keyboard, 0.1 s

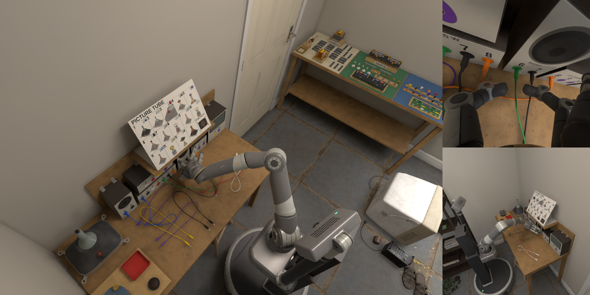R -122 1385 852, -35 72 60, 54 -38 75, 26, tips 0 -28 158, 30 124 157, 0 22 160, -30 123 158. Camera 1460, 6 81 59, 100 -7 0

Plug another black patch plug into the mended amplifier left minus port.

> d3 r4 s3 x3
